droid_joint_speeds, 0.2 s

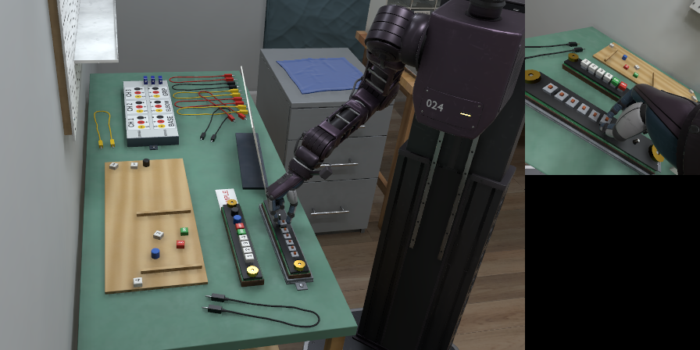R joints -48 13 17 128 6 -50 51, 220 -292 47, 13 22 -97, 72 -69 -6, 5, tips 15 26 104, 14 49 105, 6 37 53, -9 36 47, -18 35 43. Torso joints 741. Base. Camera 1223 226 896, -73 -42 -54, -54 84 7

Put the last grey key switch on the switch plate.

[0.13, 0.06, -0.06, 0.05, -0.05, -0.44, -0.03, 1.00, 0.000, 0.000, 0.000, 0.000, 0.000, 0.000, 0.000, 0.000, 0.000, 0.000, 0.000, 0.000, 0.000, 0.000, 0.000, 0.000, 0.000, 0.000, 0.00]
